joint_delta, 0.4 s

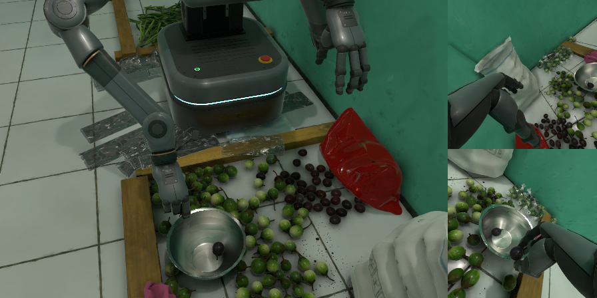R joints 40 63 -81 93 17 -35 80, 583 -272 126, -1 -3 -100, 100 3 -1, 11, tips 17 29 123, 25 67 125, 6 45 63, -14 43 56. L joints 33 14 -23 121 8 -112 36, 548 103 449, 0 0 -100, -100 0 0, 96, tips 17 13 122, 29 -106 123, 6 -107 125, -18 -107 121. Torso joints 62. Camera 1137 -322 883, -68 21 -70, 28 96 1

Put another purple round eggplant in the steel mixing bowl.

R538331503290545529474489t502509498i499490498m500500500r500500500
